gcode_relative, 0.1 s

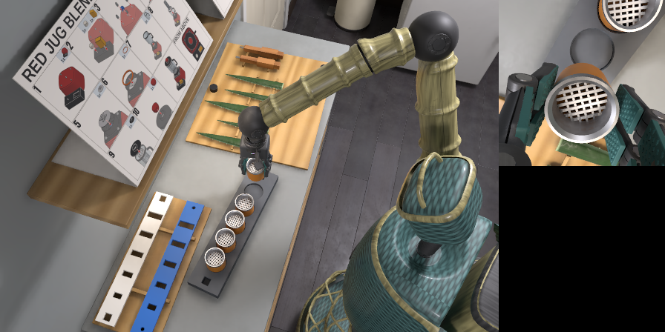R 579 -1 989, -2 -2 -100, 88 47 -3, 56. Base. Camera 145 605 2223, 31 -41 -86, -80 -60 0

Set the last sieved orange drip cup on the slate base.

G91 G1 X-3.6 Y8.4 Z-10.4 A0.2 B-0.1 C-1.2 S51.5
